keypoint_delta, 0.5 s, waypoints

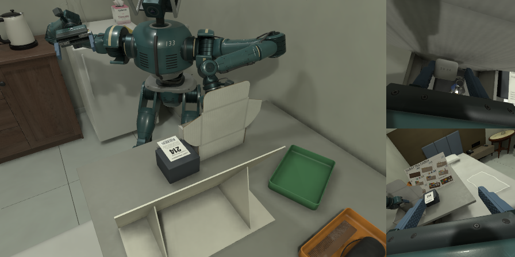R -422 347 895, 35 29 -89, -94 13 -33, 110. L 112 567 754, 29 82 -50, -86 -1 -51, 61. Base. Camera 681, 0 62 79, 100 0 0

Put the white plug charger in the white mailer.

L499569498509500505492500495 B500500500
